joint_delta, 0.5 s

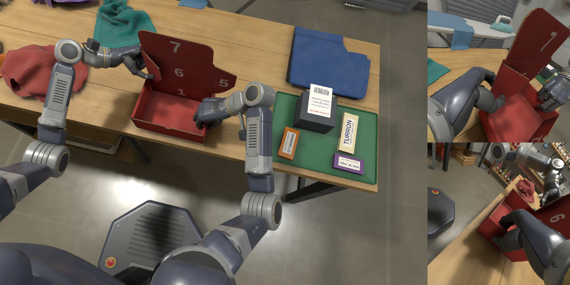R joints 34 48 -48 72 79 -99 -78, 487 -139 828, -1 11 -99, -17 98 11, 3, tips 19 39 123, 24 58 125, 6 56 123, -10 44 55, -22 42 51. L joints 16 40 -17 72 65 -77 8, 584 58 910, -22 -79 -58, -96 27 0, 17, tips 16 -35 121, 23 -68 124, 6 -67 122, -10 -40 62, -21 -39 57. Torso joints 517. Base. Camera 165 -201 1610, 33 3 -95, 23 -97 5

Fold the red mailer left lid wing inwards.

R495493495483495508489497t501533483i497483493m499487493r500499501l501499501 L480515498476497520504483t500494500i500508500m500506501r500499496l500499496 T499 B500500500
